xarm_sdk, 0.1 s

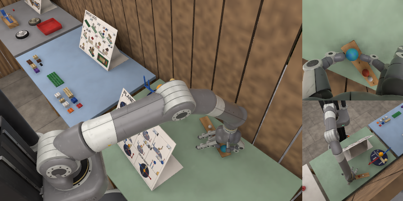R 716 42 791, 0 1 -100, -82 57 1, 39, tips 0 -33 158, 30 125 157, 0 30 160, -30 125 157. Base. Camera 267 -456 1881, 15 65 -75, 94 -32 -9
arm.set_servo_cartesian([716.3, 41.7, 790.8, 179.5, 0.3, -124.6])
arm.set_gripper_position(219)
arm.move_thumb(0.0, -32.6, 157.7)
arm.move_index(30.3, 124.6, 157.1)
arm.move_middle(0.0, 30.0, 159.6)
arm.move_ring(-30.3, 124.7, 157.1)
base.move(0.0, 0.0, 0.0)

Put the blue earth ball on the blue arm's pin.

arm.set_servo_cartesian([716.2, 41.6, 790.8, 179.5, 0.3, -124.6])
arm.set_gripper_position(120)
arm.move_thumb(0.0, -25.8, 157.7)
arm.move_index(30.3, 123.8, 157.4)
arm.move_middle(0.0, 22.6, 159.6)
arm.move_ring(-30.3, 124.7, 157.3)
